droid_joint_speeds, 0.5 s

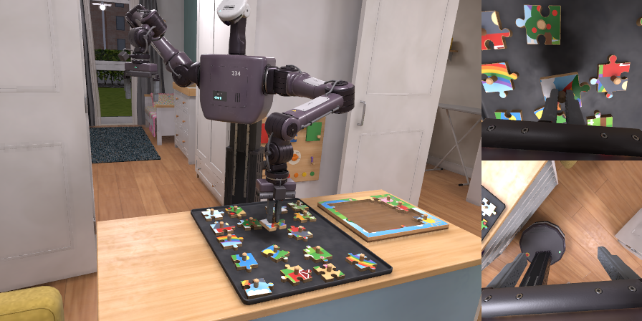R joints -8 136 36 125 -75 48 150, 367 -249 384, 0 0 -100, 0 -100 0, 110. L joints 83 53 -98 83 -75 -3 -26, 518 323 79, 1 0 -100, -56 83 0, 11. Torso joints 760. Base. Camera 1488 563 547, -90 -33 -28, -36 93 5

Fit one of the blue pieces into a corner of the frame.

[-0.01, 0.00, 0.00, 0.00, 0.00, 0.00, 0.00, 0.00, -0.07, 0.70, 0.09, 0.30, 0.00, -0.02, 0.65, 1.00, 0.001, 0.000, 0.000, 0.000]
